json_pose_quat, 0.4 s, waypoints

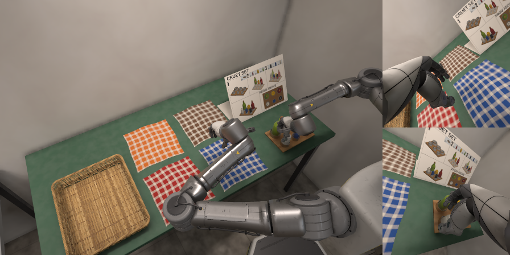R 531 -59 151, 0 0 -100, 93 -37 0, 49, tips 13 18 134, 25 84 136, 6 83 135, -11 84 132. L 561 273 233, -1 0 -100, -100 -2 1, 51, tips 13 -17 134, 25 -84 136, 6 -84 135, -11 -85 132. Base. Camera -28 629 1165, 59 -21 -78, -36 -93 -1
{"right": {"position": [0.531, -0.059, 0.151], "rotation": [0.000, 0.827, 0.562, 0.000], "gripper": 0.049, "thumb": [0.013, 0.018, 0.134], "index": [0.025, 0.084, 0.136], "middle": [0.006, 0.083, 0.135], "ring": [-0.011, 0.084, 0.132]}, "left": {"position": [0.561, 0.273, 0.233], "rotation": [0.001, 0.714, -0.700, -0.002], "gripper": 0.051, "thumb": [0.013, -0.017, 0.134], "index": [0.025, -0.084, 0.136], "middle": [0.006, -0.084, 0.135], "ring": [-0.011, -0.085, 0.132]}, "base": [0.000, 0.000, 0.000]}

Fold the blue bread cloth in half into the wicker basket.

{"right": {"position": [0.537, -0.001, 0.138], "rotation": [0.001, 0.775, 0.632, 0.000], "index": [0.025, 0.083, 0.136], "middle": [0.006, 0.084, 0.135], "ring": [-0.011, 0.083, 0.132]}, "left": {"position": [0.560, 0.277, 0.176], "rotation": [0.000, 0.727, -0.687, -0.002], "gripper": 0.050, "index": [0.025, -0.083, 0.135], "ring": [-0.011, -0.084, 0.132]}}
